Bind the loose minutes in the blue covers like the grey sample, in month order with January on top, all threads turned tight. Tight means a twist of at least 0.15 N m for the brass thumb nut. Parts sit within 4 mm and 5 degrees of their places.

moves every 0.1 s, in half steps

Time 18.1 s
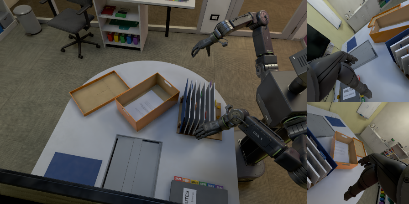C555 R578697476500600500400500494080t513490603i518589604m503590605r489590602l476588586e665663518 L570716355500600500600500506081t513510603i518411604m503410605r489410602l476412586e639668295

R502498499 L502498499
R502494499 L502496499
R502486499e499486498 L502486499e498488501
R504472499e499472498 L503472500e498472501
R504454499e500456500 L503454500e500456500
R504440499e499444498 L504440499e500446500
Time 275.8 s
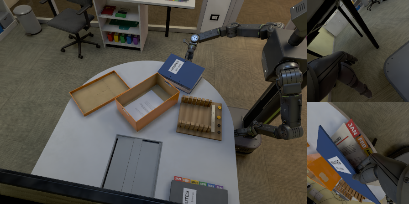C555 R570764536467491406491599494000t512534604i518545606m504545605r489542602l478541591e660720577 L678852416500600500598500481081t513510603i518411604m503410605r489410602l476412586e703745372

hold
R504498502503500498500
hold
hold
hold
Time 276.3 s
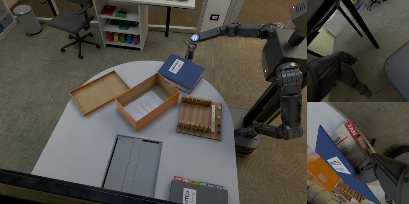C555 R571764537467494406492600496000t512534604i518545606m504544605r489542602l478541591e660719577 L678852416500600500598500481081t513510603i518411604m503410605r489410602l476412586e703745372

hold
R499492498497500502500
R496488498495500504500
R496488498
hold
hold
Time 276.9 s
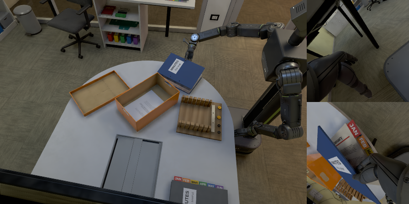C555 R570763536467492406491599495000t512533604i518545606m504545605r489542602l478541591e659719577 L678852416500600500598500481081t513510603i518411604m503410605r489410602l476412586e703745372

R502496499
hold
hold
R503502498495502504500
R502506496492502506500
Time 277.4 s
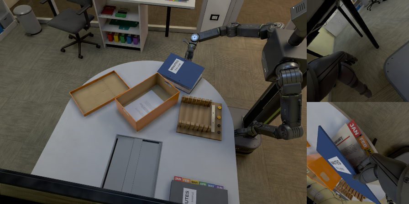C555 R570763536467491406491599494000t512533604i518545606m504545605r489542602l478541591e659719577 L678852416500600500598500481081t513510603i518411604m503410605r489410602l476412586e703745372

R502508496e498506494
R500504497497500502500e494498495
R502502499502500499500e494494499
hold
R503498500503500498500
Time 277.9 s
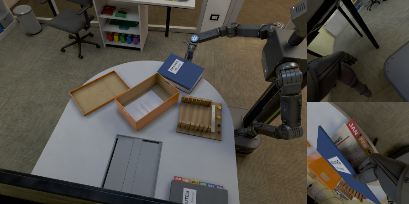C555 R570764536466490406490599493000t512533604i518545606m504545605r489542602l478541591e659719576 L678852416500600500598500481081t513510603i518411604m503410605r489410602l476412586e703745372

R504496502
R504496502502500499500
R504498502502500499500
R504498502503500498500
hold
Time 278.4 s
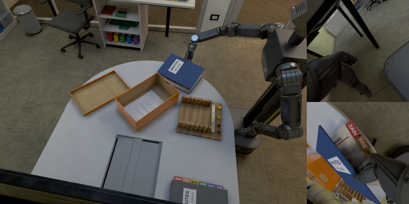C555 R570764536466493406492600495000t512533604i518545606m504545605r489542602l478541591e659718577 L678852416500600500598500481081t513510603i518411604m503410605r489410602l476412586e703745372

hold
R503498500
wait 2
R500500497512504493500t500517493i499490496m500498499r500498499
R501502494526510488500t500499500i500499500m500499500r500499500
R499510493537514482500i500501500m500501500r500501500l500501500
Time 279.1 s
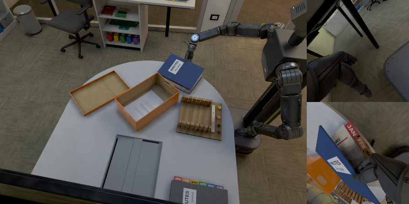C555 R570765536464499407495600501000t513532605i518546606m504545605r489542602l478541591e659716578 L678852416500600500598500481081t513510603i518411604m503410605r489410602l476412586e703745372

R500522490543516480500t499499500i500502500m500502500r500502500l500502500
R500528490543516477500t500499500i500502500m500503500r500503500l500503500
R497530487544516476500t500498500i500503500m500503500r500503500l500504500
R496524485545518473500t500493500i500510500m500508500r500509500l499511500
R496516485545518473500t500489499i500512499m500511499r501517499l499515501
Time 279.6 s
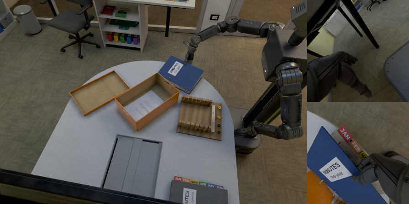C555 R569771534457531415511595529009t513528605i518551606m503550605r489548603l477548591e655708578 L678852416500600500598500481081t513510603i518411604m503410605r489410602l476412586e703745372

R496508488545518473500m500510500r501513499l500514500
R495502491544518471500t500494500i500504500l500510500e449446454
R497498492544518471500r500501500l501509499e448448446
R498496497544518471500m500502500l501506499
R501496502544514471500m500502500l501502499
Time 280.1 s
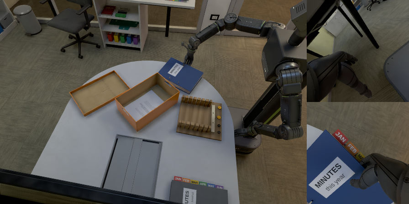C555 R568773533457561433532579552028t512519605i518560606m504559605r490560602l478567591e646698570 L678852416500600500598500481081t513510603i518411604m503410605r489410602l476412586e703745372

R505496506539508472500l500496500
R512496516531504478500i499499499l499495501
R517496522522502486500l499496501
R520490523
R517480519505500496500
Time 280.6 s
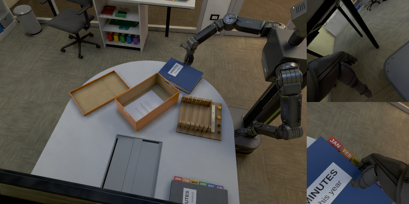C555 R570773536464578449544562565028t512519605i517560605m504560605r490560602l477562592e642694564 L678852416500600500598500481081t513510603i518411604m503410605r489410602l476412586e703745372

R513458513495500504500
R509438508488500507500i501500500
R506430508483500511500
R506436505483500511500e528466536
R505456504e517478525
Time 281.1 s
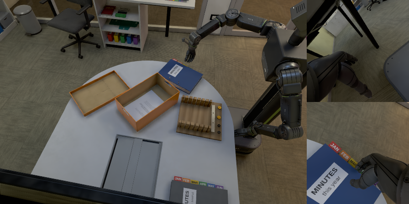C555 R572763538461573444542568560028t512519605i518560605m504560605r490560602l477562592e646689571 L678852416500600500598500481081t513510603i518411604m503410605r489410602l476412586e703745372

R503476500
hold
hold
hold
hold
Rt500497500i499504501m500496498r500499500
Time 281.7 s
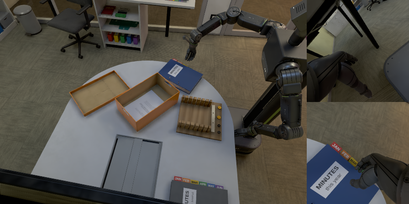C555 R572760538460571442540570558028t512519605i518560605m504560605r490560602l477562592e647687572 L678852416500600500598500481081t513510603i518411604m503410605r489410602l476412586e703745372

Rt500488501i498514502m500486489r500490496l501495499
Rt500478500i496523500m501480475r501476479l504480491
Rt501476499i496522498m502482464r502475462l505473476
Rt500482498i497515497r501487465l504478465
Rr501497479l501492471
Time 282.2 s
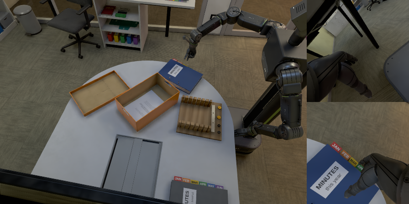C555 R572760538460571442540570558058t513492604i513588604m505536567r491533563l482532561e647687572 L678852416500600500598500481081t513510603i518411604m503410605r489410602l476412586e703745372

Rm500499495r500501490l501498485
Rm500500496
Rr500500498l500500498
R503498500500496500500r500500499l500500498
R503496500498492501500r500500499
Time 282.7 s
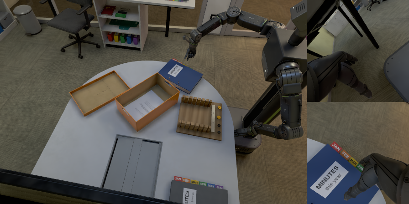C555 R572760538460571442540570559060t512490603i513589604m505536562r491534556l482532551e647687572 L678852416500600500598500481081t513510603i518411604m503410605r489410602l476412586e703745372

R504496502498484501500l500500499
R505494504498474504500
R508492507496464505500
R509490508496452508500
R513486510495442509500
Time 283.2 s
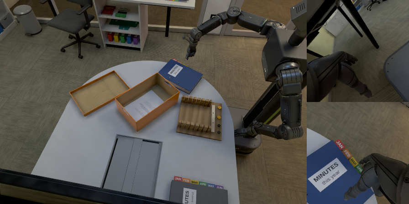C555 R573759539471569433525573564060t512490603i513589604m505536562r491534556l482532551e648688574 L678852416500600500598500481081t513510603i518411604m503410605r489410602l476412586e703745372

R515484513494432512500
R518482517494424515500e519504521
R521482521493414518500
R525478526493408523500
R529478531492402526500
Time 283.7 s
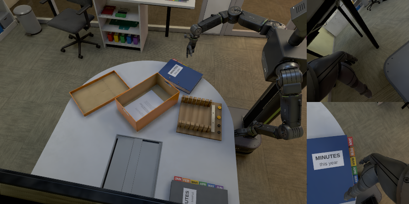C555 R578755542503564424482576563060t512490603i513589604m505536562r491534556l482532551e652690578 L678852416500600500598500481081t513510603i518411604m503410605r489410602l476412586e703745372

R531476537492396532500
R536476543493392536500e529508528
R536474550495390542500
R537474555495388546500
R538476562498388550500
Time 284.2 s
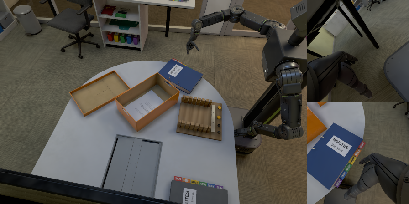C555 R585751552539567437429565526060t512490603i513589604m505536562r491534556l482532551e658692584 L678852416500600500598500481081t513510603i518411604m503410605r489410602l476412586e703745372

R539478566499388554500
R537480570500392556500e535508526
R534480570502394559500e535506526
R529482571505398559500e531504521
R527484570506404561500e530504522
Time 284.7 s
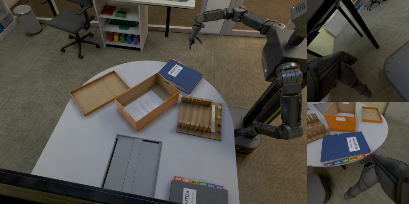C555 R591748566544584469412534467060t512490603i513589604m505536562r491534556l482532551e665694589 L678852416500600500598500481081t513510603i518411604m503410605r489410602l476412586e703745372

R523484568508410559500
R522486564508418557500
R518484559509424554500
R516486553511432550500
R512486549510440545500
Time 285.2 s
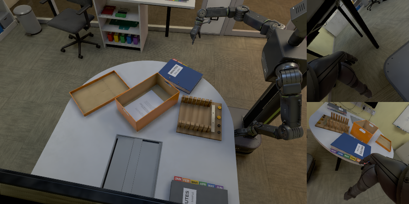C555 R594746579520598492433508426060t512490603i513589604m505536562r491534556l482532551e671695593 L678852416500600500598500481081t513510603i518411604m503410605r489410602l476412586e703745372

R510488543511450540500
R508490534508458534500
R505490526508468527500
R505494519505478519500e508496504
R503496510503486510500
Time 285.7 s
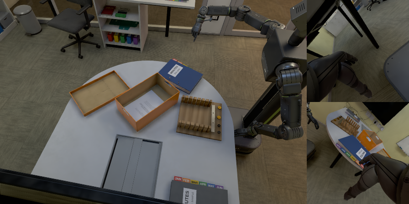C555 R594744585501600499453500412060t512490603i513589604m505536562r491534556l482532551e674696595 L678852416500600500598500481081t513510603i518411604m503410605r489410602l476412586e703745372

hold
hold
R502498499
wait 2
B500500501
B499498505
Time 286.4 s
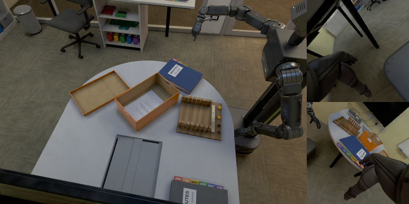C555 R594744586500600500455500411060t512490603i513589604m505536562r491534556l482532551e674695595 L678852416500600500598500481081t513510603i518411604m503410605r489410602l476412586e703745372

B498496511
B497493517
B497490523
B496488529
B495486535
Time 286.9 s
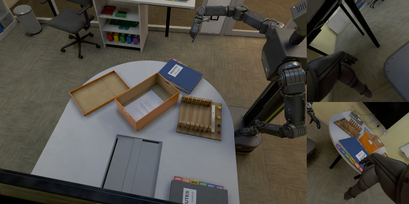C555 R589744581500600500461500408060t512490603i513589604m505536562r491534556l482532551e668695595 L684852418500600500599500487081t513510603i518411604m503410605r489410602l476412586e711745375

B494483541
B493480547
B492479552
B492477557
B492475562
